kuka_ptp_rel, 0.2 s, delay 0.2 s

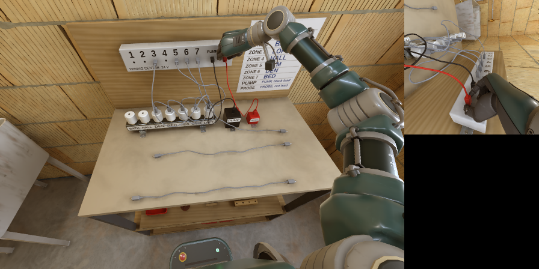R joints 81 46 -63 71 104 -57 -92, 729 -199 287, 73 3 -69, -4 100 1, 11, tips 16 29 124, 15 66 126, 6 44 73, -10 40 65, -21 39 59. Torso joints 751. Base. Head -9 52. Camera 129 -16 585, 60 -9 -79, -15 -99 0

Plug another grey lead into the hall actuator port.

PTP_REL {A1 1.78, A2 4.00, A3 -1.72, A4 7.61, A5 -0.12, A6 0.74, A7 7.73}
GRIP(17.0)
SET_torso({t1 -1.2})
